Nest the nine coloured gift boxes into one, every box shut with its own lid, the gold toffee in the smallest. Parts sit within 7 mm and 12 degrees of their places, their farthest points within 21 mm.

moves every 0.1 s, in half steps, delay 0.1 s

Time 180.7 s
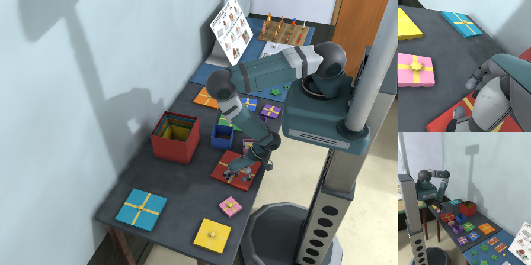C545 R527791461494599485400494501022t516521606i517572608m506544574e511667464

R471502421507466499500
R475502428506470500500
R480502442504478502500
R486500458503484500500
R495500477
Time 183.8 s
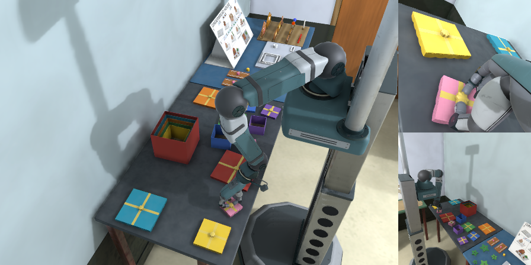C545 R519801439499600491405496469008t517528607i518557608m506544566e518667444

R499502501501498501500
R497498500508490503500
R497494500513482505500m500501498
R497494497517476506500
R499498499518476508500
R499500499517476509500
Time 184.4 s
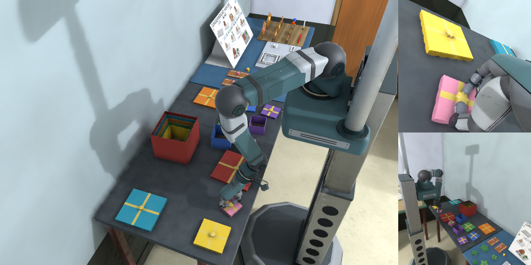C545 R518800440496600498409496458008t517528607i518557608m506545563e518665443

R499500499517476509500
R499498499515476511500
R499498499515476511500
R501500499515476511500
R501500499514478512500
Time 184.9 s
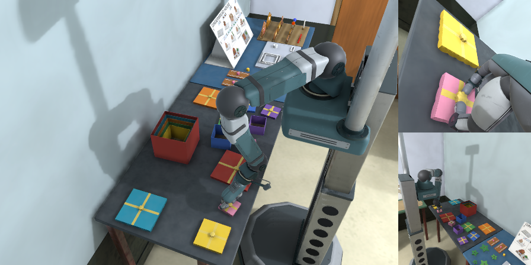C545 R518800440486598511421496438008t517528607i518557608m506545563e518665442

R500500500508486509500
hold
hold
hold
Rt500501500i501497499
R501498501t501500500i500499500
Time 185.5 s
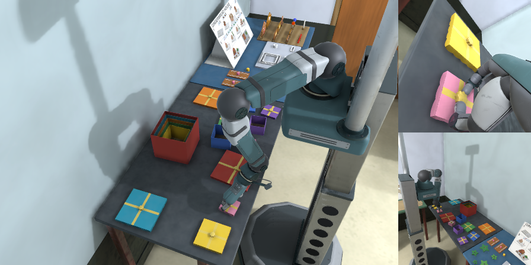C545 R517800440479597515429495430008t518528607i519557608m506545563e519666441

Rt500498500i500502500
R500498500t499495500i499504500
Rt499495500i500505499
Ri499505500m500500501
Rt500506500i500495500m500499512
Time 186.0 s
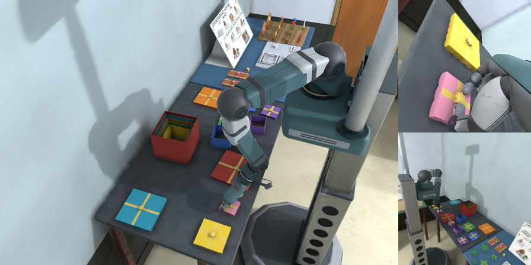C545 R517799440479597515429495430014t517524607i518561608m506545563e519666441

R501506504t500506499i500495500
R503510506
Rt500503499i500499499
Rt500501499i500497498m500501500
R501502501t500503499i501495498m500500497
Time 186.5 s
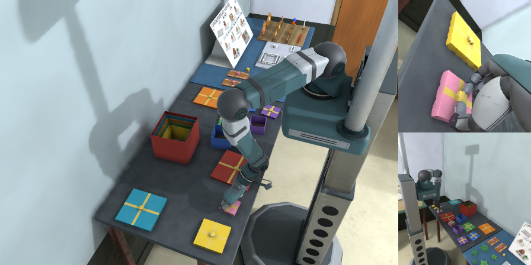C545 R518800440479597515428495430008t517529606i518559608m506544574e519667441

hold
Ri501494498m500500497
Rm500500497
Rm500500497
Rm500500497
R500500503
R498488510500504500500m500500497
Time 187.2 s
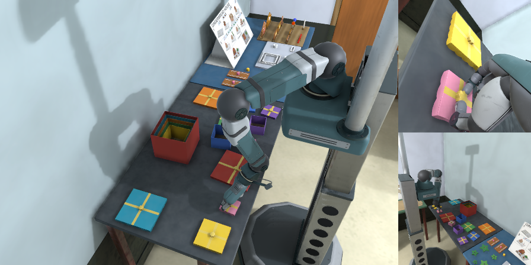C545 R518800440479597515428495430007t517530606i518559608m506544568e519667441

R498474521500506500500
R494466544500514500500
R491466570500522500500m500500497
R493470593500530500500
R498476607500536500500
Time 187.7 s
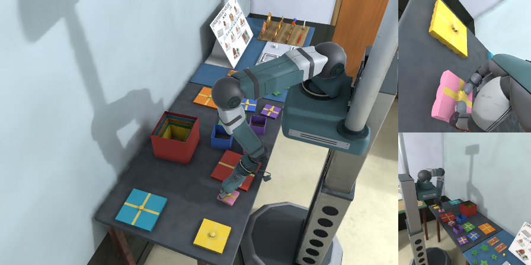C545 R516793452481597518420495440007t517530607i518559608m506544565e515662449

R505482615500538500500m500501499
R510486615503538500500
R520488614503538500500
R529488609503540500500
R536488605501540501500
